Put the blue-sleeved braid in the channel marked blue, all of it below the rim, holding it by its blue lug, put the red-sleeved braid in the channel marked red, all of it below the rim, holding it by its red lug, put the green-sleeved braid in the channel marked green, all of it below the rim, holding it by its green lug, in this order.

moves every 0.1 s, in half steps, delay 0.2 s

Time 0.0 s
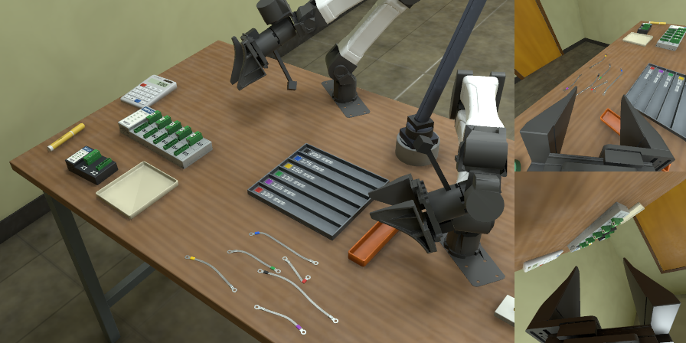C540 R472693570416535458533471410075 L538681438407537503513525596075

hold
L495504502494504498500
L488510504486510497500
L475520510472522496500
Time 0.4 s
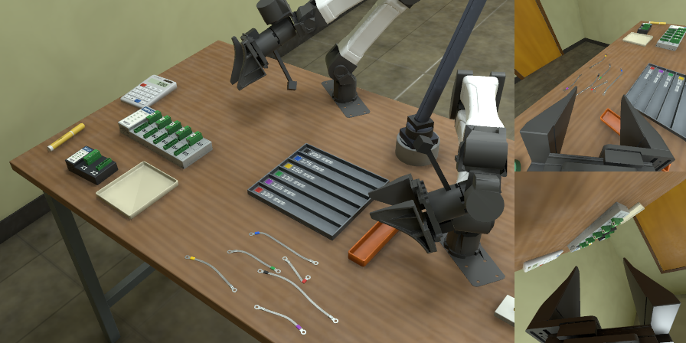C540 R472693570416535458533471410075 L538681439407537503513525596075

L460528515457534494493
L448524519446542494500
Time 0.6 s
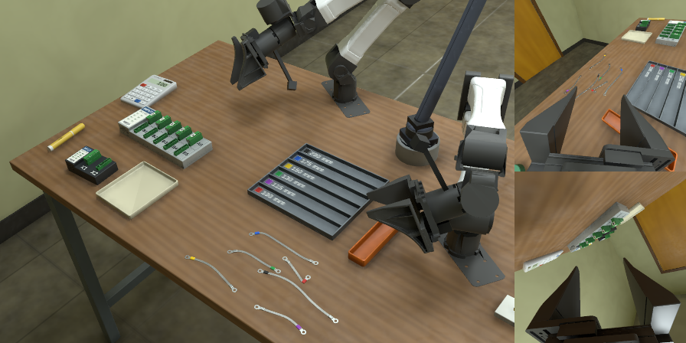C540 R472693570416535458533471410075 L536681439408538505518531593075

L440518516439546496494
L440518518435548496500
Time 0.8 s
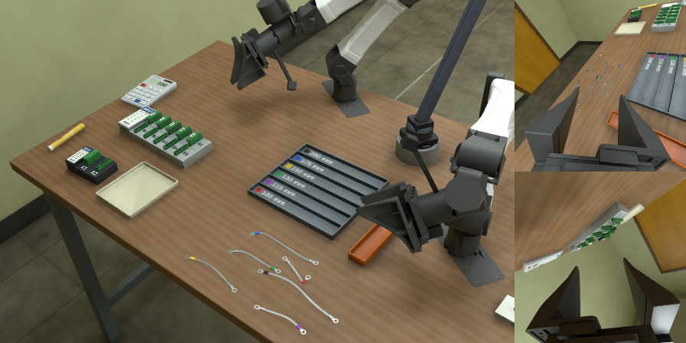C540 R472693570416535458533471410075 L532683441409541511531545584068

L440514518432548498487
L439514519432548499500
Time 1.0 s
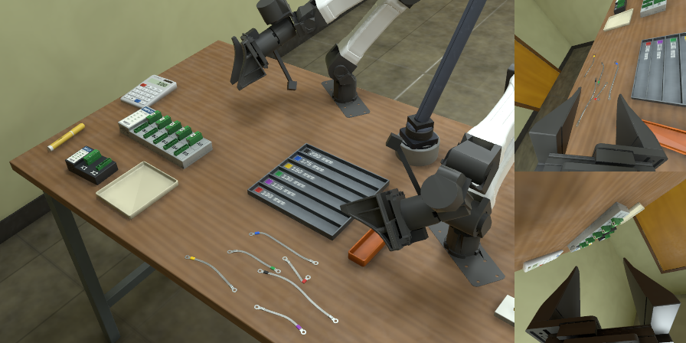C540 R472693570416535458533471410075 L526686444413545518544559568062

L437516519432550498487
L439522519435548496500
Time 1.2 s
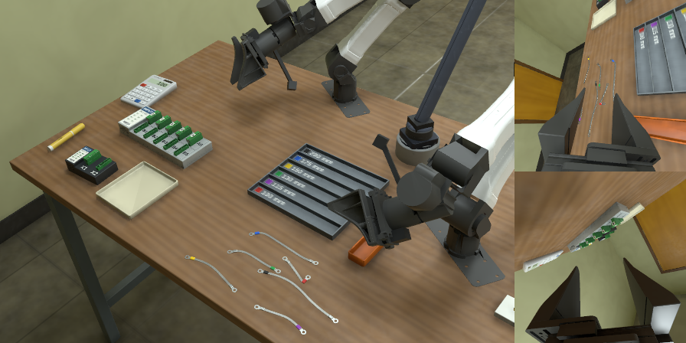C540 R472693570416535458533471410075 L521688446417551522555570545049

L438526521435550496487
L443526525435550496500
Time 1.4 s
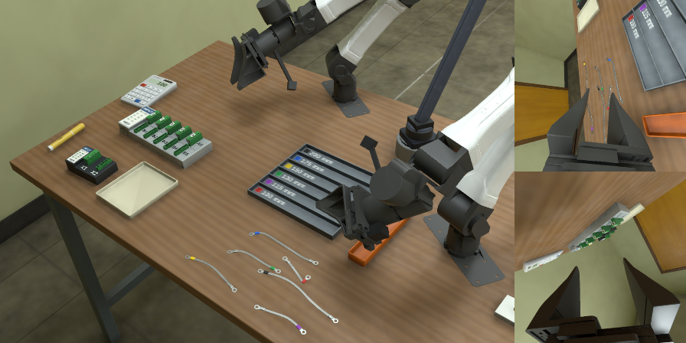C540 R472693570416535458533471410075 L515690448421557524562576520036

L445530526436550495494
L449532526436550493500
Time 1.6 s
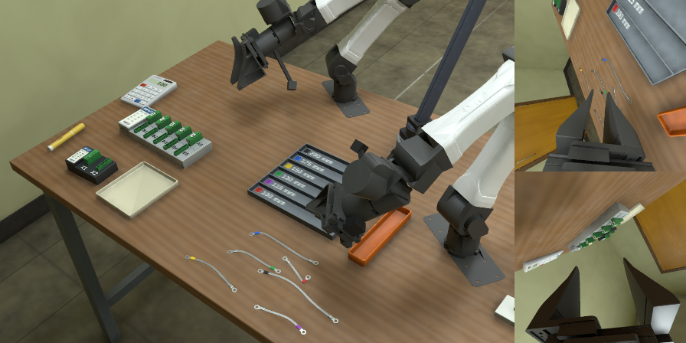C540 R472693570416535458533471410075 L510693451427563524564577493023

L451536526437550491500
L451538526436550493500
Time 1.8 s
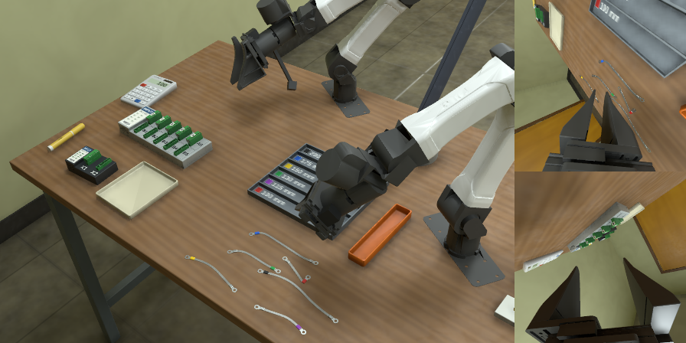C540 R472693570416535458533471410075 L505696453431569522561571466017

L451540526436550493500
L454542525436552493500
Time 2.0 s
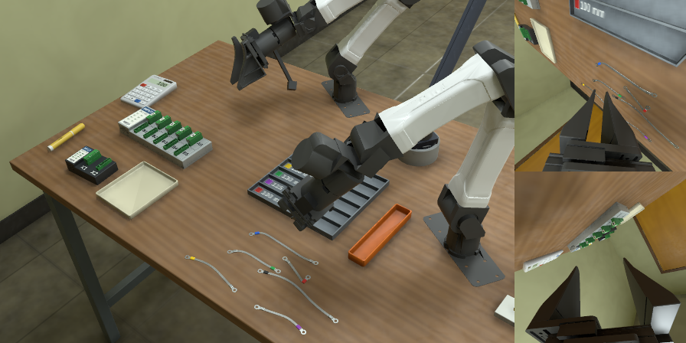C540 R472693570416535458533471410075 L500699456436575517555560442017

L456544526436552493500
L458542525439548492500
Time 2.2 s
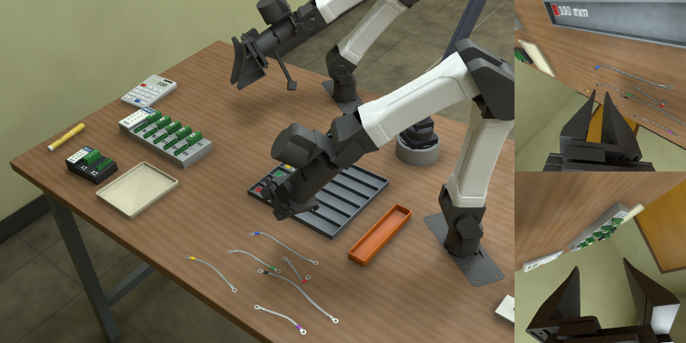C540 R472693570416535458533471410075 L495703458440579511544545423017

L464538522447542493500
L470530516459532495500
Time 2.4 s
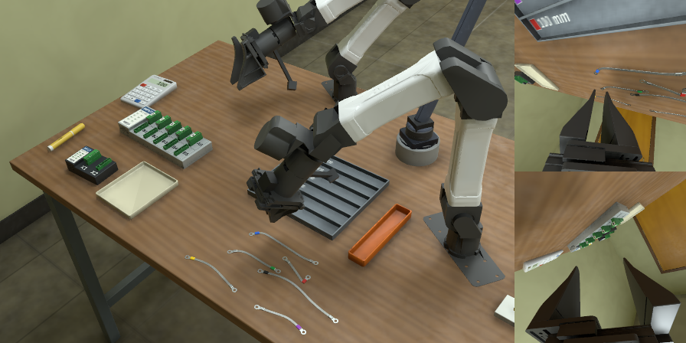C540 R472693570416535458533471410075 L490707461442582505530527408017

L478520513471522497500
L484510509483514500500
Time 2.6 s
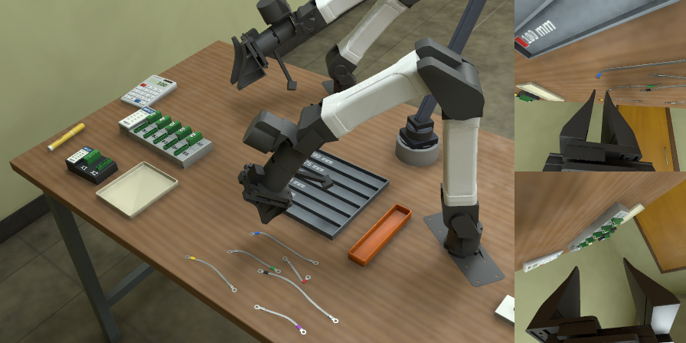C540 R472693570416535458533471410075 L487710463444583499518511402017

hold
hold
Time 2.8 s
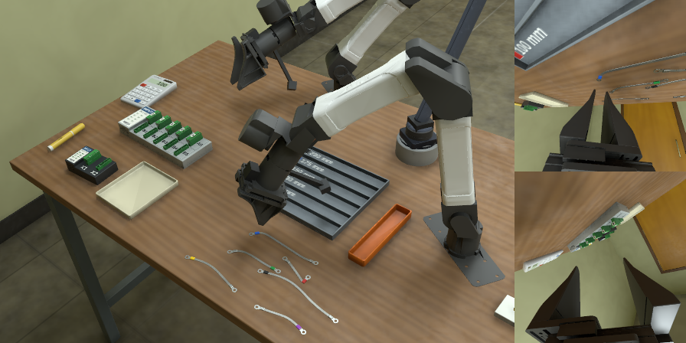C540 R472693570416535458533471410075 L485712464444583496512503401017

hold
hold
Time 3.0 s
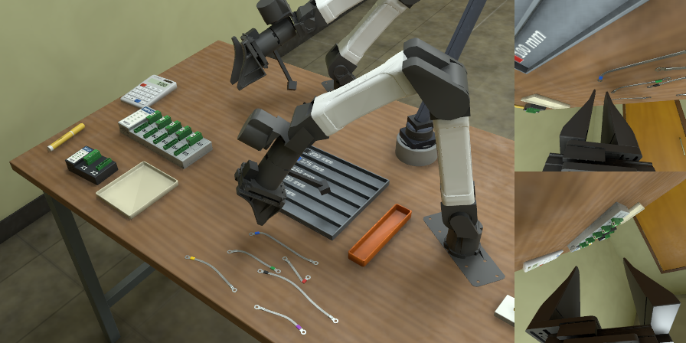C540 R472693570416535458533471410075 L485712464444583496510502401017

L487514499500502500500
L484528498504502500500
L485538501504502500500
L489540496503500499500
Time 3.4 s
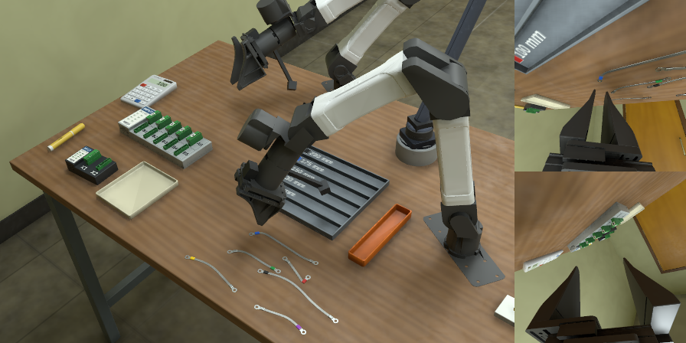C540 R472693570416535458533471410075 L485713464445583496511502401017

L498540495
L502538494
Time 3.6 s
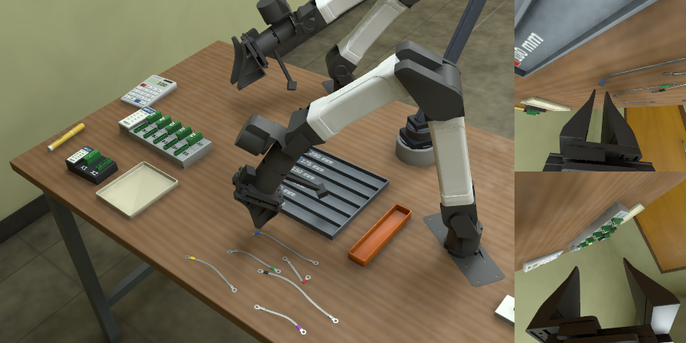C540 R472693570416535458533471410075 L483716464445583498510504401017

L503532497501502496500
L503528497
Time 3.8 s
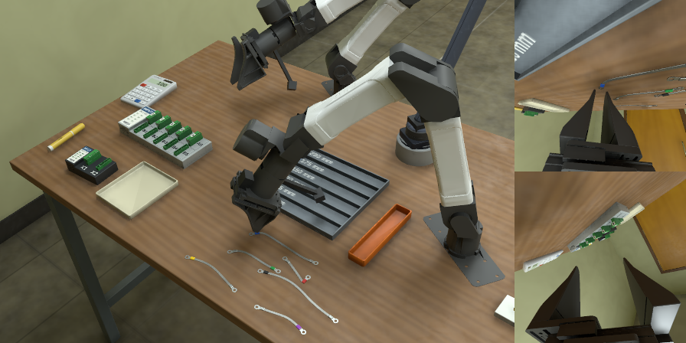C540 R472693570416535458533471410075 L483718464444583497511504401017

hold
L503522497499502497483
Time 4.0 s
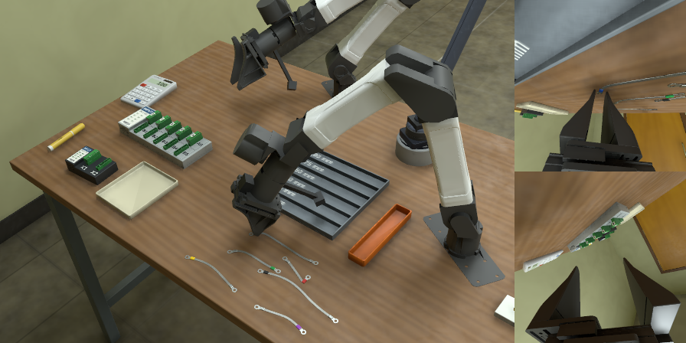C540 R472693570416535458533471410075 L483720464445583498511504401017

hold
hold
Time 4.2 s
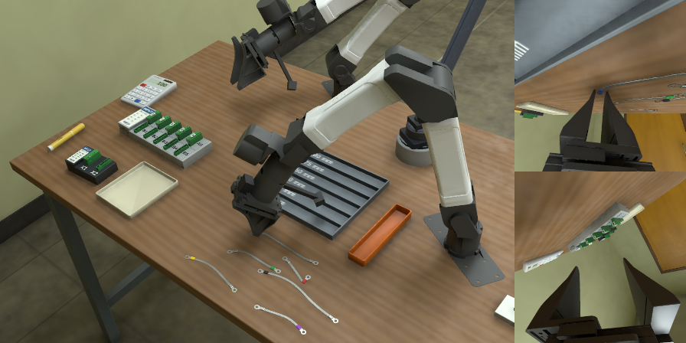C540 R472693570416535458533471410075 L483720464445583498510504401017

hold
hold
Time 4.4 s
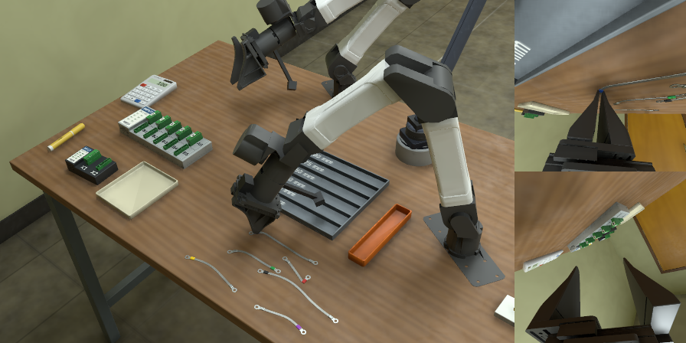C540 R472693570416535458533471410075 L482720464444583498510504401005

hold
L502494494500500500500
L502464494501502503500
L509432487500502504500
L513404483503504510500
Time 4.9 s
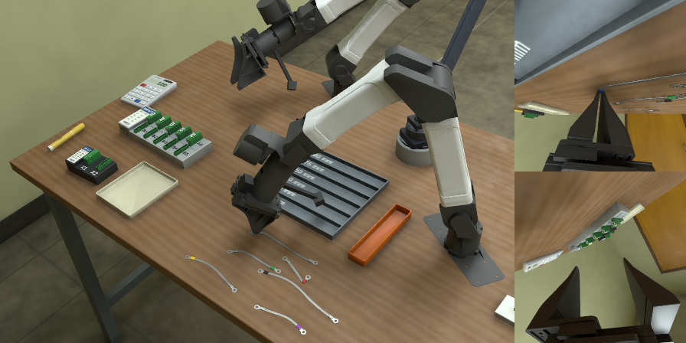C540 R472693570416535458533471410075 L482720464444583498510505401005

L512376479504506517500
L518366477507512520500
